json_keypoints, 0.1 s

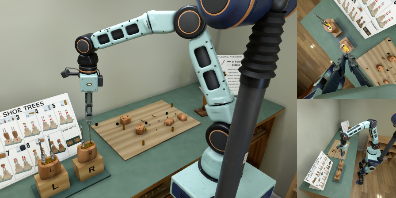R 463 275 306, 2 7 -100, 93 -38 -1, 11. Base. Camera -309 594 811, 69 -55 -47, -61 -79 3
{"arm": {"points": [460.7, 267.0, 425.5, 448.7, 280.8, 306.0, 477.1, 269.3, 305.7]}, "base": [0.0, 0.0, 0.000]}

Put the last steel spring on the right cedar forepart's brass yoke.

{"arm": {"points": [460.8, 266.6, 420.7, 453.8, 278.5, 301.1, 472.3, 271.0, 300.9]}}
